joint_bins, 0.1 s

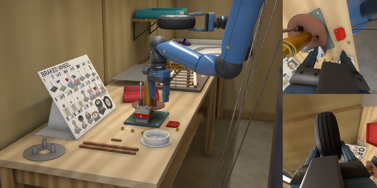R joints 84 -8 124 89 -87 26, 334 -493 402, 100 5 0, 0 0 -100, 68. L joints -29 5 99 1 -105 -98, 418 24 126, -1 -1 -100, -79 61 0, 74. Torso joints 818. Camera 179 1456 556, 21 -94 -28, -98 -21 -1

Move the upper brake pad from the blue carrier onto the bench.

128 128 128 128 128 128 156 132 134 120 128 130 150 202 128
